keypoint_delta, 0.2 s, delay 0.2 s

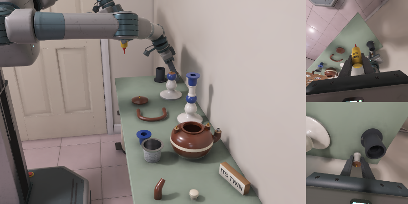R 123 622 1461, 41 91 8, -18 0 98, 30. L -127 420 1435, 45 86 -22, 43 0 90, 33. Base. Camera 649, 0 47 89, 100 -1 0

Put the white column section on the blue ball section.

R489427458495500532505500473 L500500500498499496502500504 B500500500
